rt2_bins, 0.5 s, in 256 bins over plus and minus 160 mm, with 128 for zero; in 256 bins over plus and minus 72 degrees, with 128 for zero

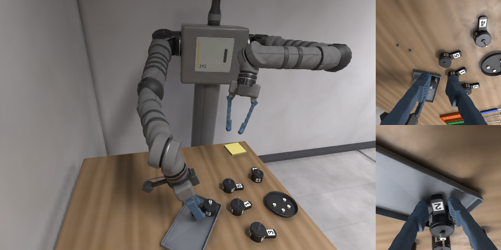R 694 -121 27, -7 37 -92, -98 -17 0, 33. L 502 24 203, 33 -18 -93, 46 89 0, 26. Camera 1105 -197 560, -87 8 -49, 6 100 4

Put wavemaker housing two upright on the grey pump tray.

0 129 121 192 128 128 128 188 128 128 128 128 128 128 202
